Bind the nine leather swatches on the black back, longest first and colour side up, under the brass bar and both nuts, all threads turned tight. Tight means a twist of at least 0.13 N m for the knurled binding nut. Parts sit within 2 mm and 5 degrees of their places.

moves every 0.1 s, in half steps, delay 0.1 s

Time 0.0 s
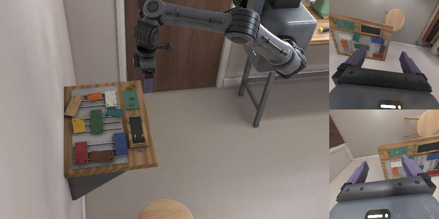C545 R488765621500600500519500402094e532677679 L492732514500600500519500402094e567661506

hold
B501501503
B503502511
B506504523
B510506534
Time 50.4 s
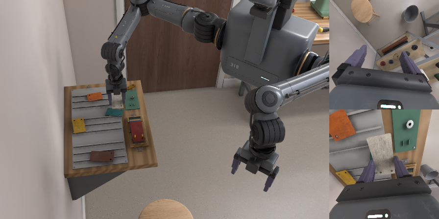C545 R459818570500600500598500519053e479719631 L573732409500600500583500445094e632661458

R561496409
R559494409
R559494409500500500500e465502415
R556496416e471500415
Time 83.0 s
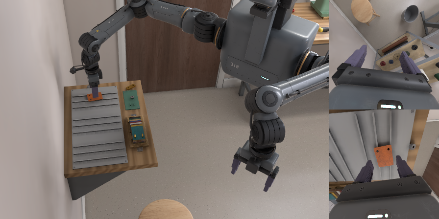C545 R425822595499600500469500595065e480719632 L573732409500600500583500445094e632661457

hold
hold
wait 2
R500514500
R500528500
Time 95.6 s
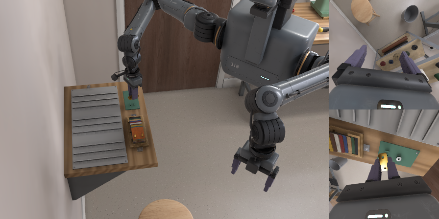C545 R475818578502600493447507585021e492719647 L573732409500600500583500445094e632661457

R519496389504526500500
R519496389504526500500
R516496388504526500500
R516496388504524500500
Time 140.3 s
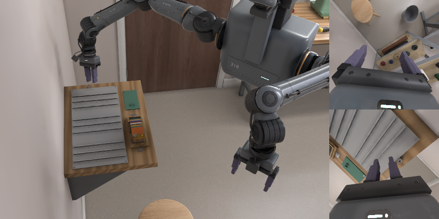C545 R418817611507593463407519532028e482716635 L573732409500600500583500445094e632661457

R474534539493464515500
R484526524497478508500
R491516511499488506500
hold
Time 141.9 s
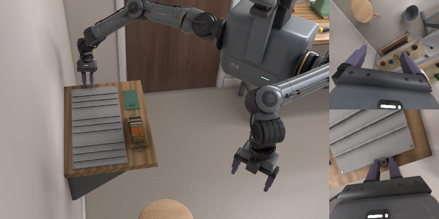C545 R414832615504590456400504500027e479723630 L573732409500600500583500445094e632661457

hold
hold
R500502500500500500487
hold
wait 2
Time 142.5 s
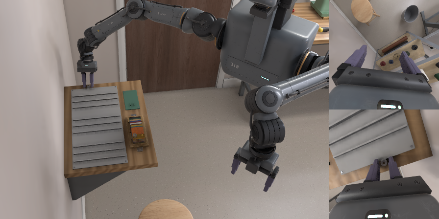C545 R414832615504590456400504500018e479723630 L573732409500600500583500445094e632661457

hold
hold
R502488500500500500496
R502472498
R507452489
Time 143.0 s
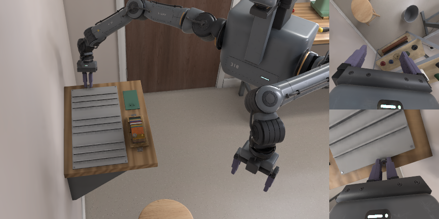C545 R414830615503590456400503500017e480721631 L573732409500600500583500445094e632661457

R521440474502496502500
R543450449505486506500
R557470430507478509500
R564486419507472511500e523472526
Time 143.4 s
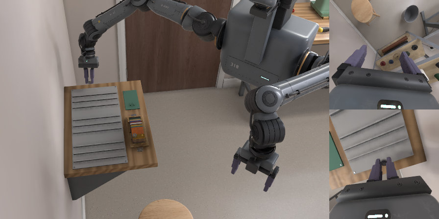C545 R420819607503591459400500493017e485710639 L573732409500600500583500445094e632661458

R566492421507468513500
R564496421509466513500
R562498423511464513500
R562498423511462513500
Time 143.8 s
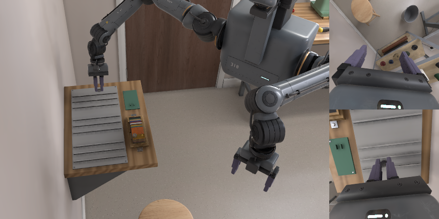C545 R435818589502594466405491469017e487707642 L573732409500600500583500445094e632661458

R563498425511460513500
R563498425511458513500
R561498425511458511500
R561498425513458509500
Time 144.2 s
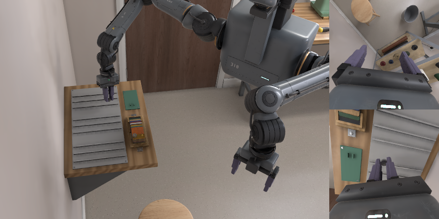C545 R448817573502597475421486440017e485708639 L573732409500600500583500445094e632661458

R561498425513458509500
R561498425513458509500
R561498425513458507500
R562498423513458505500
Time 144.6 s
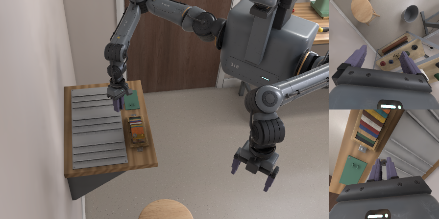C545 R464817555501599487449489415017e478718629 L573732409500600500583500445094e632661458

R562498423513460505500
R562498421511464505500e469552413
R564498421510468503500e472544402
R561496425508472501500e475524400
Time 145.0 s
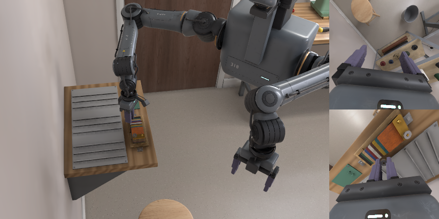C545 R476816540500600494472495404017e471729610 L573732409500600500583500445094e632661458

R555498432508476501500e480506402
R539498450506484501500e486496425
R525500469502492500500e493490454
R513500487502496500500e496492480
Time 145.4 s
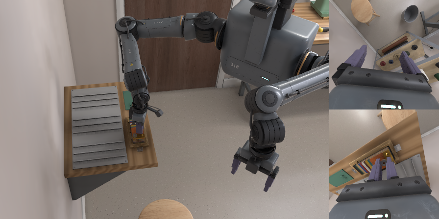C545 R487816526500600500487500401017e468729594 L573732409500600500583500445094e632661458

R505500493e499496486
Re499498494
hold
hold
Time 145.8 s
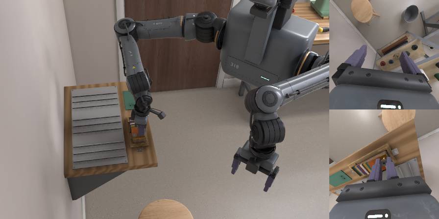C545 R488816525500600500488500401017e468729592 L573732409500600500583500444094e632661457

R500502502
R500506500
R500510500e498492500
R500512500e498492498
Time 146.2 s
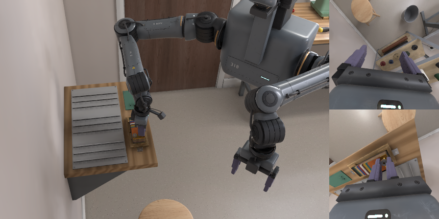C545 R488817525500600500488500401018e468728592 L573732409500600500583500445094e632661457

R500500500e500506504
hold
hold
hold
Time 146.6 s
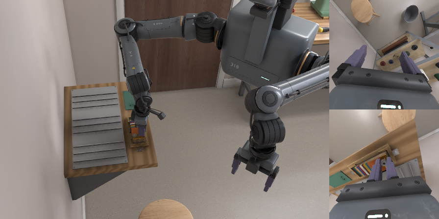C545 R488817525500600500488500401017e468729592 L573732409500600500583500445094e632661458

hold
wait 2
R500502500
hold
R500504500
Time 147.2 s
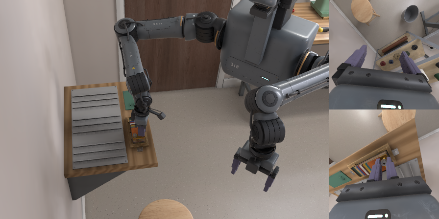C545 R488817525500600500488500401017e468729592 L573732409500600500583500445094e632661457

R500504500
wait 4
R500504502
R502504500
hold
R500504498
hold
hold
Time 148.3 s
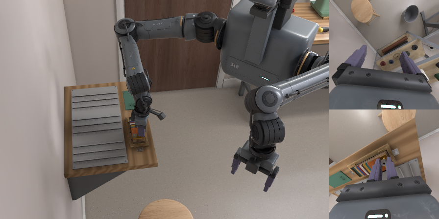C545 R488817525500600500488500401017e468729592 L573732409500600500583500445094e632661457

R498504500
R498502500
hold
R498504504
hold
R502504504500500500500
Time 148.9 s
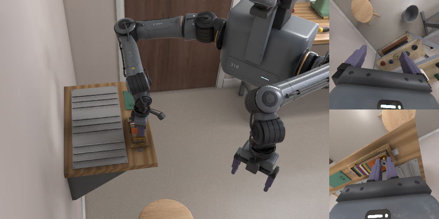C545 R487817525500600500489500401017e468729592 L573732409500600500583500445094e632661457

R503504506
R505504506
R506504503
hold
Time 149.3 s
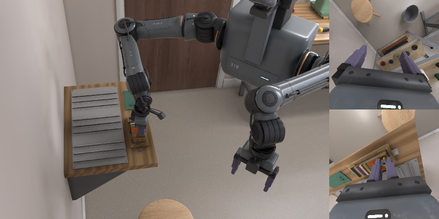C545 R488817525500600499488499401017e468729593 L573732409500600500583500445094e632661457

R504504502
R504506500
R506506497
R504504496
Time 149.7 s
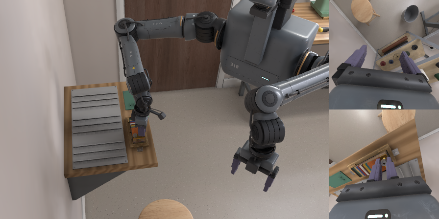C545 R488817525500600500488500401017e468729592 L573732409500600500583500444094e632661458

hold
R501504494
R501504494
R498504496
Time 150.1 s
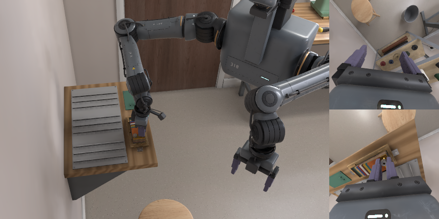C545 R488817525500600500489500401017e468729591 L573732409500600500583500445094e632661457

R500502500
hold
R500504500
hold
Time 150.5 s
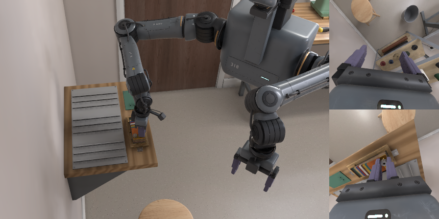C545 R488817525500600500489500401017e468729591 L573732409500600500583500445094e632661457

R500506500
hold
R502504500
hold
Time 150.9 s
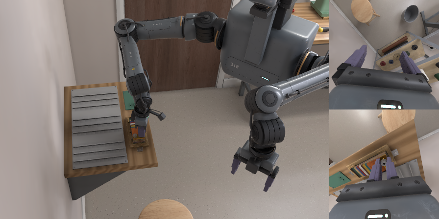C545 R488817525500600500489500401017e468729591 L573732409500600500583500445094e632661457

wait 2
R500500500
R500502500
R500504500
R500504500
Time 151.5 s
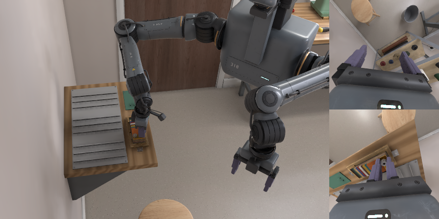C545 R488818525500600500489500401017e468730591 L573732409500600500583500445094e632661458

R500504500
R500504500
R500504500
R500504500
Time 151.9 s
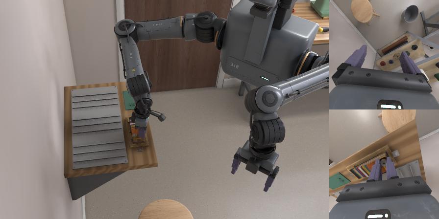C545 R488819525500600500489500401017e468730591 L573732409500600500583500445094e632661458

hold
R500506500
hold
R500504500
R500504500502500498500
hold
R500502502
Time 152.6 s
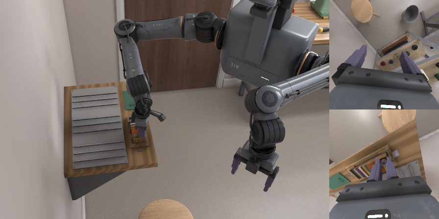C545 R488819525501600501489501401017e468730591 L573732409500600500583500445094e632661457

hold
R500500500
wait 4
R500500500500538502500e497484494
R500500500498580502500e495466492
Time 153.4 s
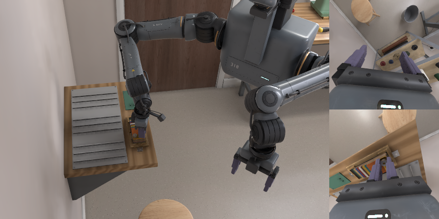C545 R488819525501600501485501401017e468729591 L573732409500600500583500445094e632661457

R500500500498602502500e496472496
R500500500500612500500
R500500500500616500500
R500500500500616500500
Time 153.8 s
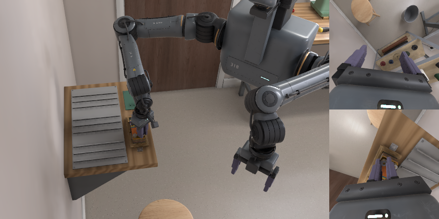C545 R488819525500600500419500441017e468726590 L573732409500600500583500445094e632661458

R500500500500616500500e500502502
R500500500500618500500
R500500500500618500500e499490494
R502500500500618500500
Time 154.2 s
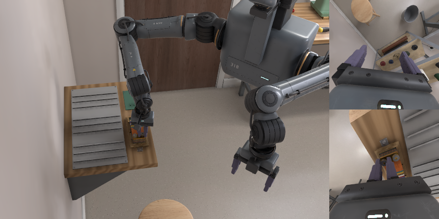C545 R488819525500600500403500526017e468726590 L573732409500600500583500445094e632661458

R500500500500616500500
R502500500500616500500
R500500500500618500500e500500500
R500500500500618500500e499488492
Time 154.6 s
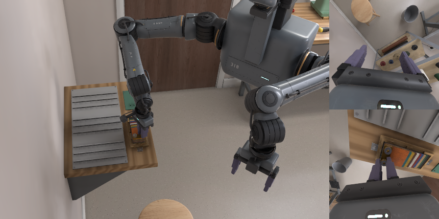C545 R489819525500600500459500591017e468727591 L573732409500600500583500445094e632661457

R500500500500618500500
R500500500500618500500
R500500500502616500500e500504498
R500500500500616500500
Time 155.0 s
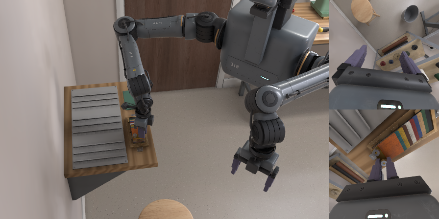C545 R488819525500600500545500589017e468726590 L573732409500600500583500444094e632661457

R500500500500618500500
R500500500500618500500e499492494
R500500498500616500500
R500502498500618498500e500498498
